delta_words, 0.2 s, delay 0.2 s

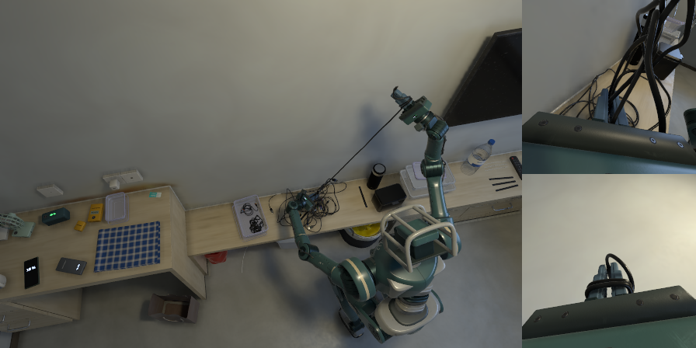R 441 1014 917, -74 -40 55, 41 -91 -11, 9. L 203 1868 928, 73 40 56, 61 0 -80, 5. Base. Camera 1998, -6 86 50, 100 7 0

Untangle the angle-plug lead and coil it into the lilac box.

R right 12 up 8 near 1 tipaway 0 close 9 L left 2 down 5 near 2 tipaway 0 close 5 B500500500
